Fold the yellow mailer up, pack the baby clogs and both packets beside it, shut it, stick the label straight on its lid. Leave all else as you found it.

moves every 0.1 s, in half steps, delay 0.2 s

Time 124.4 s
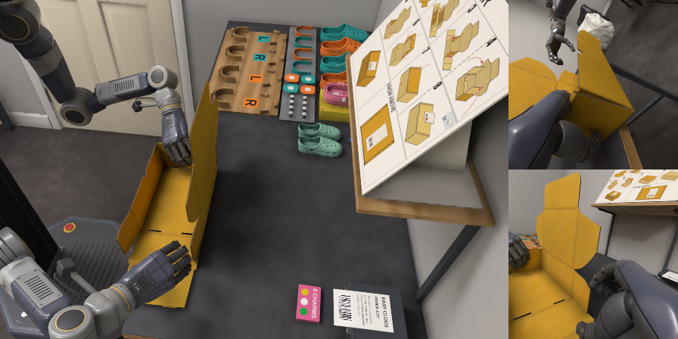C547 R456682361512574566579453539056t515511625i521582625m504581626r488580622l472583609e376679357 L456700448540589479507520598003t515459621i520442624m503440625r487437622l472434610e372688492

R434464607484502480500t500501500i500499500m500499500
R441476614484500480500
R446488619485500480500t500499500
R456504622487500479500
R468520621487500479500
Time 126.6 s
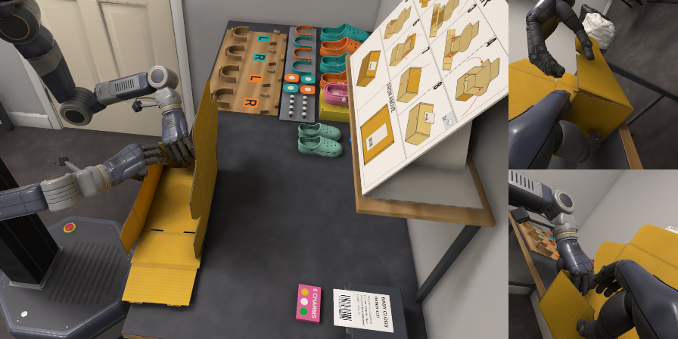C547 R439684427547577544556436553050t515514625i521579626m504579626r488580622l472582609e332688384 L456700448540589478507521598003t515459621i520441624m503440625r487438622l472435610e372688492

hold
hold
R500500498500496500500
R494492497500492500500t498501499
R492478497500492500500t499500500
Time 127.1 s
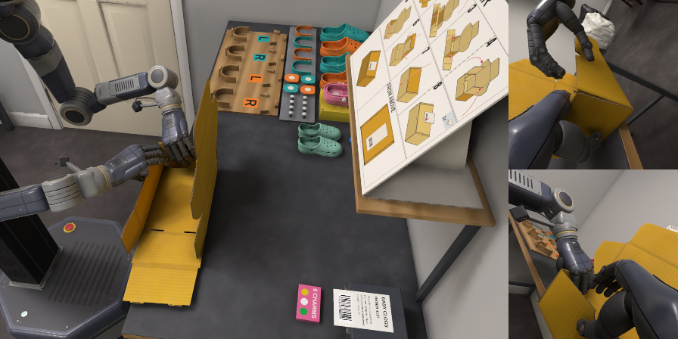C547 R440684427547577544556436553050t516514625i521579626m504579626r488580622l472582609e332689384 L456701448540589479506521598003t515459621i520441624m503440625r487438622l472435610e372688492

R492462501498494502500t500496500i500504500m500504500r500504500l500504500
R509452511491500511500t501492500i500508500m500508500r500507500l500507500
R531450523482510522500
R554460530474520533500
R569472536467526540500e686474488
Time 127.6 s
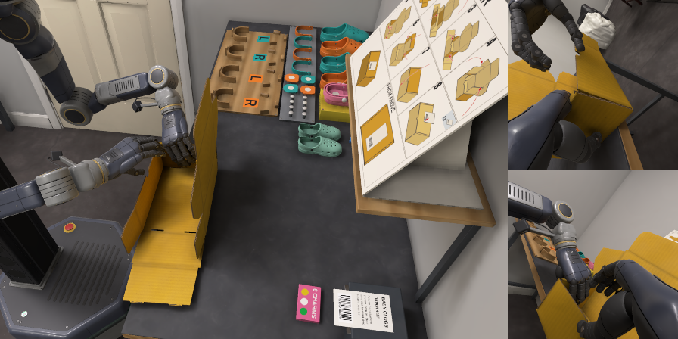C547 R438677427542579544555439557057t515511624i521583626m504583626r487584622l472586609e338689382 L456701448540589479506521598003t515459621i520441624m503440625r487438622l472435610e372688492

R575488539465530542500e685450516
R572500544465530542500e660434537
R561516539468526538500
R546526533475520529500
R529532521486512518500
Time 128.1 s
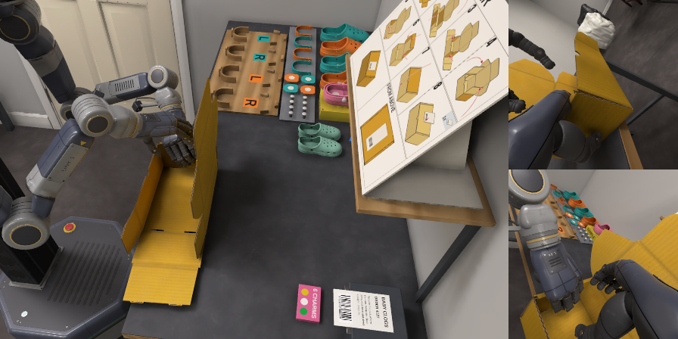C547 R454672436516598510583482553065t515507624i521587626m504587625r487587622l472589609e383680382 L456701448540589479506521598003t515459621i520441624m503440625r487438622l472435610e372688492

R515530510493504509500
R506524501
R502516500
hold
hold
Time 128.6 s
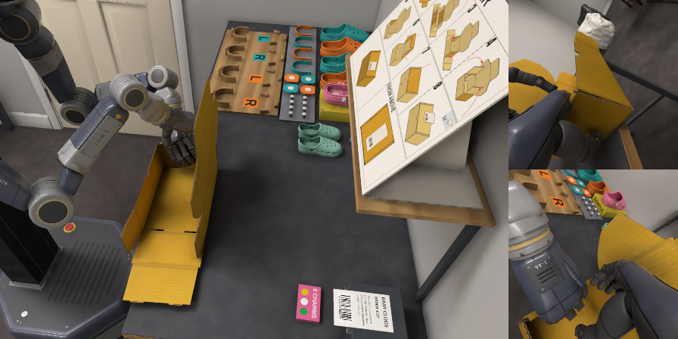C547 R460679441500600496589502545065t515507624i521587626m504587625r488587622l472589609e393673387 L456701448540589478507521598003t515459621i520441624m503440625r487438622l472435610e372688492

hold
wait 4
R500500498
hold
hold
R502502500
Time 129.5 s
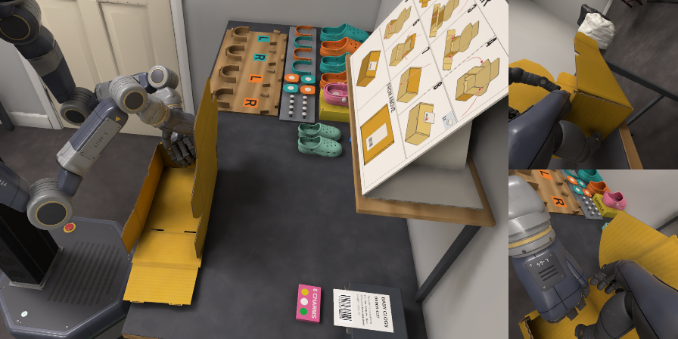C547 R460680441500600496589502546065t515507624i521587626m504587625r487587622l472589609e392674387 L456701448540589478507521598003t515459621i520441624m503440625r487438622l472435610e372688492

hold
L500534498502500500500
R502504502 L500534496504500500500
R502506502 L499534494506498499500
R502506502 L499534492506498499500
R502506502 L499536492506498497500
R502508500 L499538492508500497500
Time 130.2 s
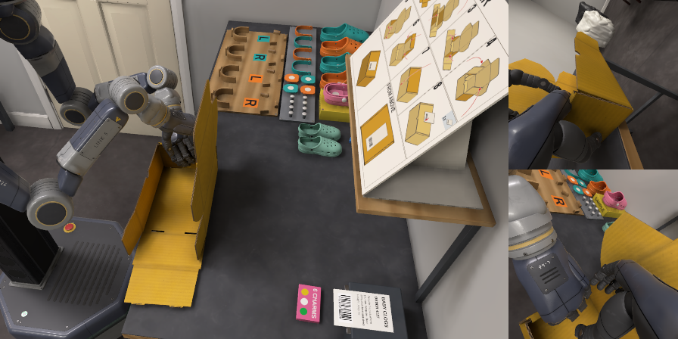C547 R460680441500600496589502546065t515507624i521587626m504587625r487587622l472589609e392674387 L456701448541589481506518598003t515459621i520441624m503440625r487438622l472435610e372688492

R502508500 L499540492508500499500
R502508498 L499542494506500499500
R502510498 L499544494508500499500t504476489r501504499l501504499
R502512498 L499546492
R502516498 L499548492508500499500
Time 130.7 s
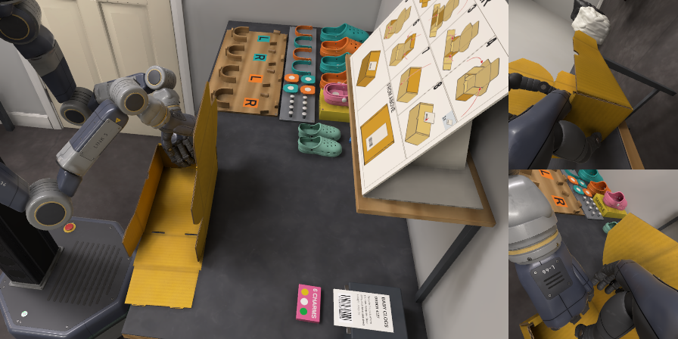C547 R460681441501600496589501546065t515507624i521587625m504587625r487587622l472589609e391674387 L456701448541590485506514599003t515459621i520441624m503440625r487438622l472435610e373688492

R502516498 L499550492508500499500
R502516498 L499550492508498499500
R504516498 L499550492508498499500
Ri501500500
hold
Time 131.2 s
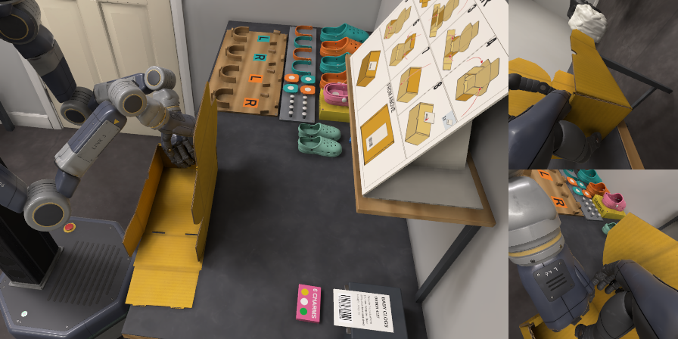C547 R460681442502600497589500546065t515507624i520587625m504587625r487587622l472589609e391675387 L456701448541590487505511599003t515459621i520441624m503440625r487438622l472436609e373688492

Ri502501500
hold
R502516498
Ri501499501
R502514496i500499501
R504510496i500498501 L500538496
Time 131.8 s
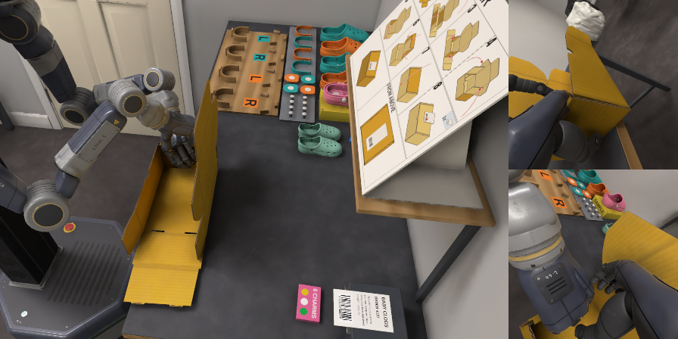C547 R460682442502600497589499546066t515507624i522588625m504587625r487587622l472589609e390675387 L456702448542590489505510599003t513460622i520442624m503441624r487439621l472438609e373688492

R504502498 L500530496500502500500
R503492496i499498501 L500520496
R499480492 L500512498498502500500
R493468489i499499500 L498504498
R486464482i500500499 L500500498498504498500
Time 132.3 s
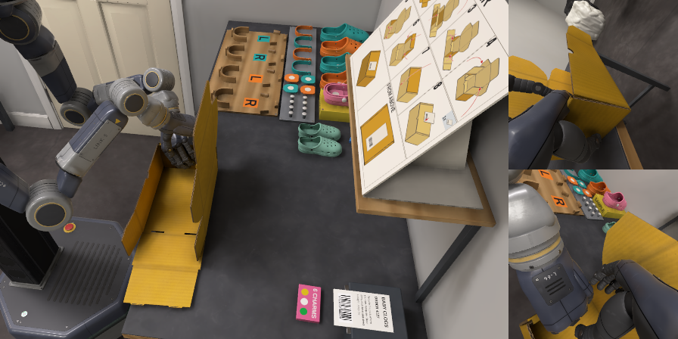C547 R460681441501600496589501546065t515507624i522587626m504587625r487587622l472589609e391674387 L456702448541591490505509599003t513460622i520442624m503441624r487439621l472438609e373688491

R479464472 L500500496498506498500r500504499
R473468461502502500500t500502501i500502500m500499500r500499500l500499500 L500500498498506500500
R474474447504502500500t500501500i500499500 L500500498498506500500
R478484434508504497500t500501500
R485494421512506497500m500499500 L500500500500504498500
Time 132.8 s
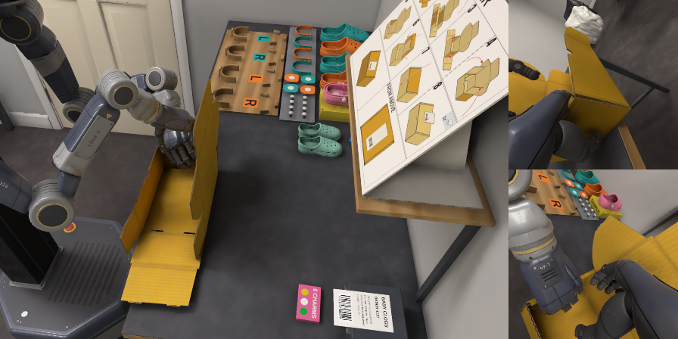C547 R456672435500600497589501545065t515507624i521587625m504587625r487587622l472588609e393673385 L457701447540591488508510599004t514460622i520441624m504441625r487440621l473439609e374688492

R488502415514506496500 L500500498t502487495i500507498m501504498r500502499
R490506413516506498500 L500498498t499500500i500501500m500501500r500499500
R488508413518506498500 L498494498t500501500i500499500m500499500r500498500l500498500
R490510413518506496500 L498490498t500502500i500497500m499497500r500497500l500497500
R490512413518508498500 L496478496500498500500t500499499i500499500m500499500r500499500l500499500
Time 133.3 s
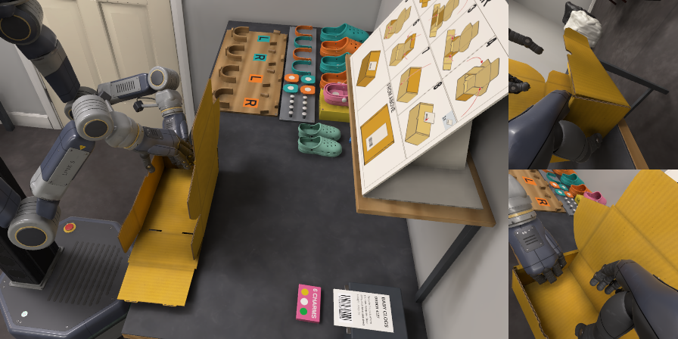C547 R453670414503600508591494540062t515508624i521585625m504585626r488586622l472588609e383680378 L457701447540590486511510599005t514461622i520441624m504440625r487440622l473439609e375688492

R490514413518508500500 L496462498500496500500t500499499i500498500m500498500r500499500l500499500
R492516412520508498500 L496444498500494500500t500510500i500491500m500492500r500492500l500491500e523492511
R494518412520508500500 L498426498498494500500t501523501i500481501m500487500r500483500l500483500
R496518414522510501500 L498424486498498504500t501530501i501474501m500482500r500477500l499476500
R500518413524510501500 L502434464501502510500t501529502i501476501m500478501r501480501l499476497
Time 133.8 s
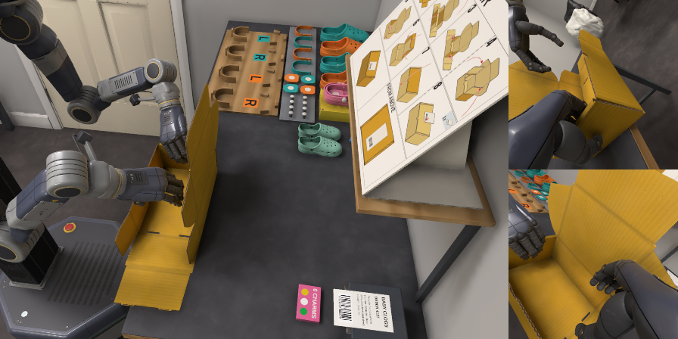C547 R451674391507596525593485532062t515508624i521585625m504585626r488586622l472588609e372685373 L457693447541590488508510599013t514465622i520437624m504436625r487435622l473434609e378687493

R508520414526512501500 L505458441504504518500t500520501i501481500m501481501r501483500l500484496
R521520419527514503500 L510488418507504525500i500491500m501485500r500488499l500492497
R534522430529516505500 L513520422509504527500
R549526442529516505500 L516550446511504525500m500496499
R559530457527516503500 L517570474511502523500r500499500
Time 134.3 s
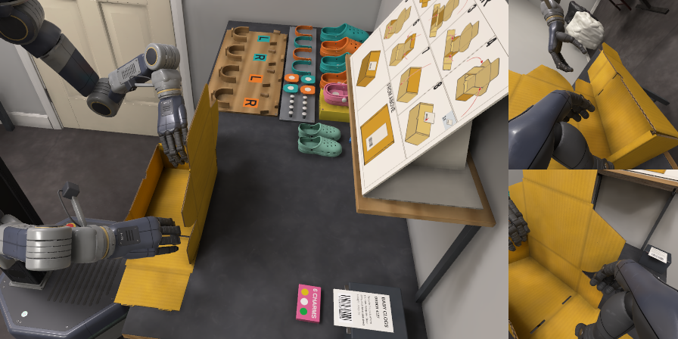C547 R453679368509588547596480518062t515508624i521585625m504585626r488586622l472588609e370685369 L458679434529595490508508599082t515502625i521403626m504407626r488405622l472403606e396679493

R567534472522516501500 L519578492510502519500
R571538486518516502500 L518572500508500513500
R572540495516514502500 L514562502507500509500
R571540502516512500500 L510548503505500505500
R567540506514512498500 L504534502502500502500
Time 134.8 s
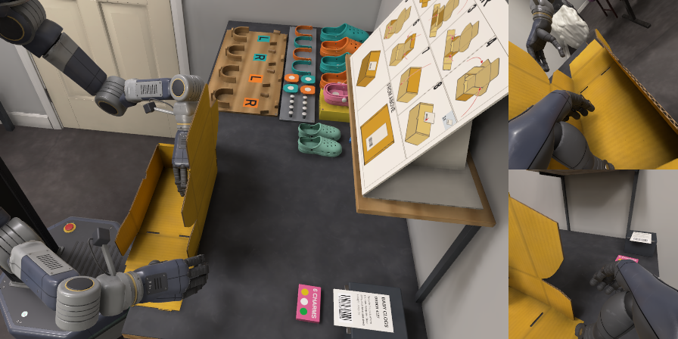C547 R470687358514575565598482499062t515508624i521585625m504585626r488586622l472588609e378681365 L462697427508600499509500600085t515503625i521403626m504403625r487402621l472402606e403675488

R556534510510510499500 L500524502
R539524507506506499500 L498524502
R525516505502504500500 L498524502i500499500
Lm499499501
hold
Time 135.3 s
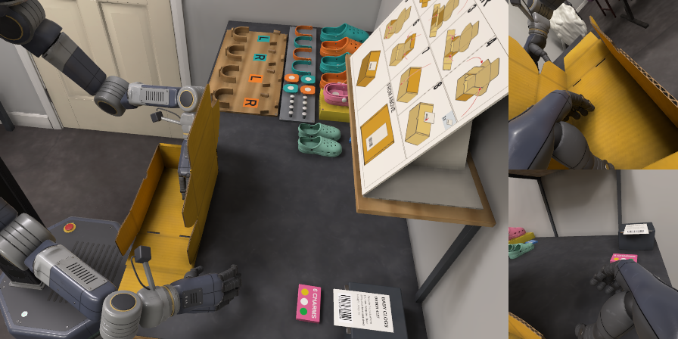C547 R486696359520566572598483489062t515508624i521585625m504585626r488586622l472588609e385676364 L464704427506600499510500600085t515503625i521403626m504403625r487402621l472402606e403675488

Li500499499
hold
hold
hold
hold
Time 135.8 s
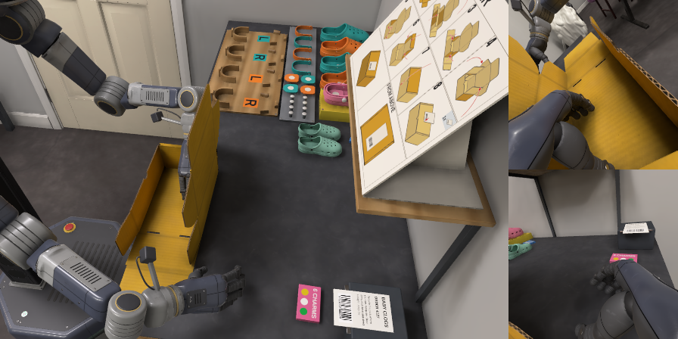C547 R487697359521566572598482488062t515508624i521585625m504585626r488586622l472588609e386676364 L464704427506600499510500600086t515504624i521403625m505403625r487402621l472402606e403675488

R500498500 Li500499500
Lm498498502
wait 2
R499502510 Lm498497502
R497504523500498500500
R492506537500494500500 Li500499501
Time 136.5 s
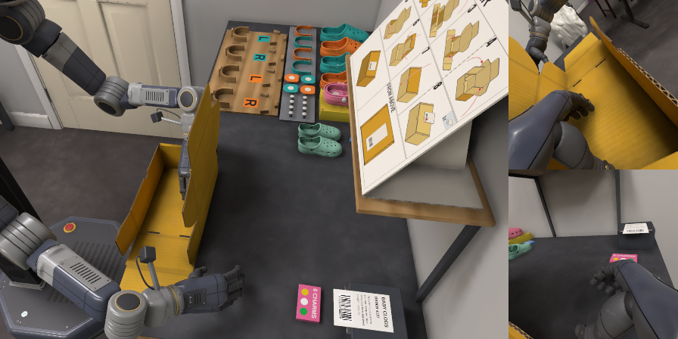C547 R487697359521566572598483487062t515508624i521585625m504585626r488586622l472588609e386676364 L464704427506600499510501600086t515504624i521403625m504404625r487402621l472402606e403675488

R487504544500492500500 Li500500501
R474504537502488500500 Li500501500m498496502
R463502527502484500500 Lt499499500
R458502523504482502500
R457500525506478501500 Lt499498500m497496502
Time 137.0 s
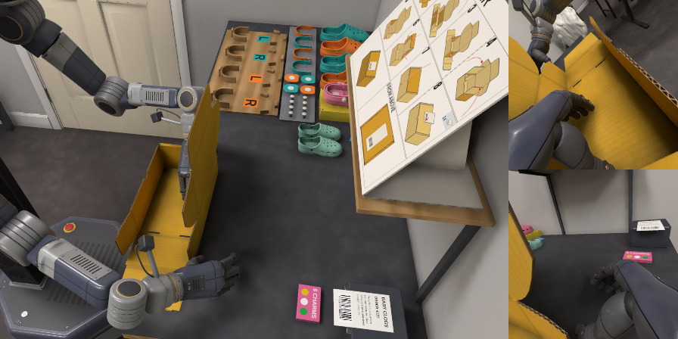C547 R483698368517566573598482493062t515508624i521585625m504585626r488586622l472588609e383679368 L464704427507600499510501599086t515504624i521402626m504404625r487402621l472402606e403675488

R461498531513476505500 Lm497495502
R468496536517476508500t500504500i500496500m500496500r500496500l500496500
R476492537521482510500t501505500i500495500m500495500r500495500l500495500
R484492536525486511500i500495500m500495500r500495500l500496500
R490492533526492515500t502504500i500495500m500495500r500495500l500496500 Lm497495502
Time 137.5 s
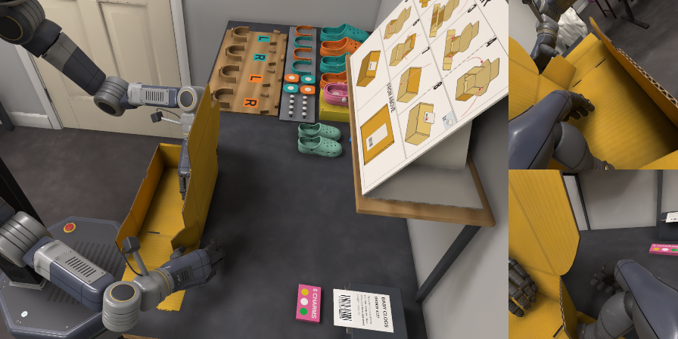C547 R472697376500559580598485512059t514511624i521584625m504584626r488585622l472587609e381680368 L464704427507600498510501599086t515504624i521403625m504403625r487402621l472402606e403675488

R496492531526496515500t502504500i500495500m500495500r500495500l500496500 Lt500498500
R499494526522500514500i500495500m500495500r500495500l500496500 Lm497494501
R501494522518504512500t501504500i500495500m500494500r500495500l500496500
R500496518513508509500t501504500i500495500m500494500r500494500l500496500
R502496516511510507500t501504500i500495500m500494500r500494500l500495500
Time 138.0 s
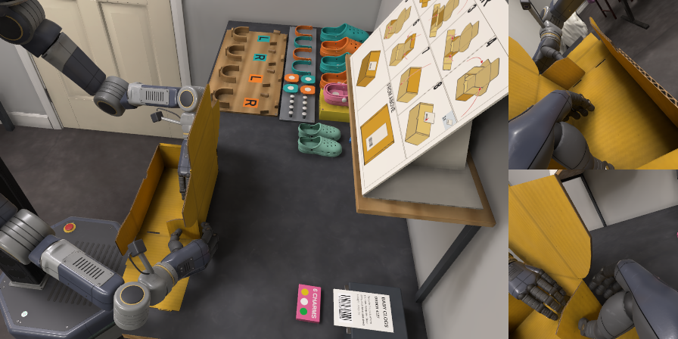C547 R469694385488539591599494516045t514517624i521576625m504576626r488577622l472579609e382679369 L464704427507600498510501599086t515504624i521403625m504403625r487402621l472402606e403675488

R502498516509510507500t501504500i500499500m500494500r500494500l500496500 Lm497494502
R502498516507510505500t501504500i500501500m500500499r500494500l500495500 Lt500498501
R502500516506510503500t502502500i500497499m500499499r500495500l500493500
R504500516504510502500t502506499i500495499m500497499r500498499
R506500513502508502500m500497500r500498499 Lm497493501
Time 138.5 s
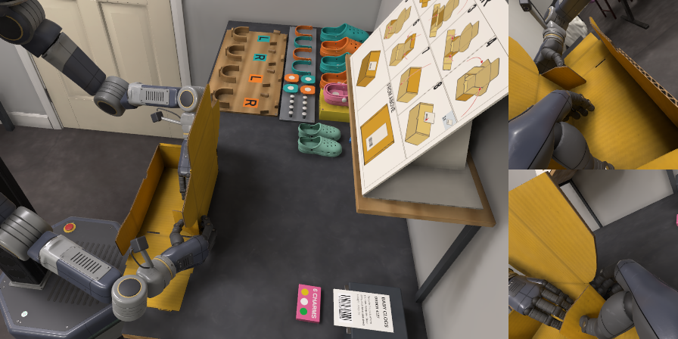C547 R469693390494529595600499507036t513520624i521572626m504570626r488568622l472572609e379682373 L464704427507600498510501599086t515504624i521403625m504403625r487402621l472402606e403675488

R506502513502508502500t501506499i500496500m500497500l500498500
R505502511502508500500m500498500l500498500
R505502509502508500500t501504500i500497500m500498500l500497500
R505502505502506500500t501504500i500497500m500498500 Lm497493501
R504500504502504500500m500498500l501498500
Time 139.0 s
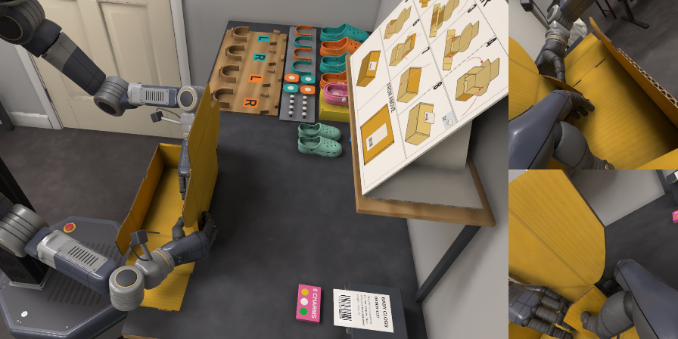C547 R471693393501526597600500499025t514526623i521566625m504566625r487565621l472566609e375684376 L464703427507600499510501599085t515503625i521403625m504403625r487402621l472402606e403675488

R506500501500504500500t501504500i500497500m500497500l501498500
R506500501500504500500t501504499i500497499l500497500 Lt500499500
R504500502502504500500t501506499i500496499m500497499l500497500
R504502502502504500500t501507498i500496499m500497499l500497500 Lm497493501
Rt501507499
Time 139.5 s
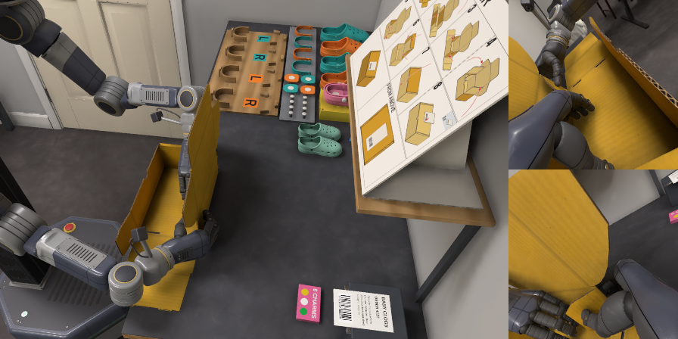C547 R472693394505525597600500495018t515529623i521562625m504563625r487565621l473562609e373684377 L464703427507600499510501599085t515503625i521403625m504403625r487402621l472402606e403675488

Rt501507499i500497500m500497500r500499500
Rt501507498i500497499l500499500 L500500500500500500500
Rt501508498i500495499m500497500l500498500 Lt501500500
Rt500508497i499494498m500496499r500499500l500498500 Lm500498500
Rt500508498i499494499 L496502500m502505499
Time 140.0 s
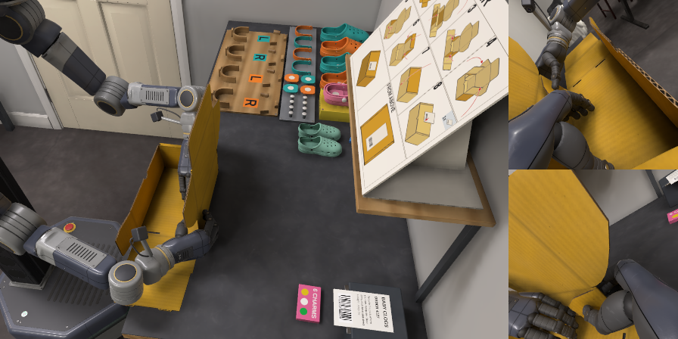C547 R473693394507524597600500493008t516536623i521558624m504559624r487565621l473559609e373685378 L464703427507600498510502599087t515503625i521403625m502399626r487402621l472402606e403675488

Rt500509497i500494498m500496499r500499500l500498500 Lm502506499
Rt500507498m500497499r500499500 Lm502499499
Rt500504499i500495499l500498500 L497510504504500502500t500495501i500503501m501498500
R496498502 L495520507506498501500t500492501i500504501m501499500
Rt500505499 L493524507506498503500t500494501
